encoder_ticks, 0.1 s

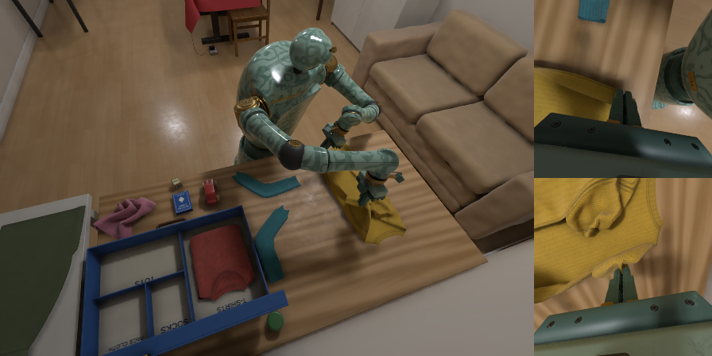R joints 126 19 -105 71 -117 107 -45, 668 -149 878, 12 -15 -98, 86 -48 18, 3. L joints 82 19 -63 123 123 -116 19, 384 -20 820, -19 -38 -91, -89 45 0, 3. Torso joints 136. Base. Camera 694 -720 1677, -37 40 -84, 70 71 4
3485,2270,857,2860,711,3271,1541,3,2977,2262,1335,3453,3451,724,2269,3,136,0,0,2048

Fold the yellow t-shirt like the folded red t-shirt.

3478,2212,848,2801,708,3265,1507,1,2944,2291,1367,3453,3457,737,2223,0,136,0,0,2048
